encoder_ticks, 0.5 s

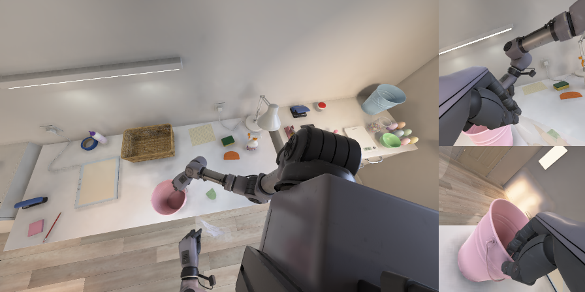R joints 0 -4 83 42 -60 -87, 442 -113 925, 26 10 -96, 36 91 19, 4, tips 16 36 124, 21 55 126, 5 55 125, -12 56 122, -32 64 109. L joints -34 -9 126 55 -72 -56, 240 44 1057, 0 -54 -84, -66 63 -41, 0, tips 11 -42 125, 21 -49 125, 5 -45 63, -12 -43 56, -28 -40 51. Torso joints 728. Base. Camera 182 -57 1819, 15 -39 -91, -93 -36 0
2047,1998,2994,2528,1368,1059,4,16,36,124,21,55,126,5,55,125,-12,56,122,-32,64,109,1659,1947,3481,2677,1234,1409,0,11,-42,125,21,-49,125,5,-45,63,-12,-43,56,-28,-40,51,728,0,0,2048

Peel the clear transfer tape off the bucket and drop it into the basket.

1968,2058,3224,2520,1235,1194,45,15,14,125,23,77,126,5,77,126,-13,76,122,-36,85,109,1700,1928,3575,2598,1218,1565,0,16,-53,122,20,-39,121,5,-44,64,-12,-42,57,-28,-40,52,728,0,0,2048
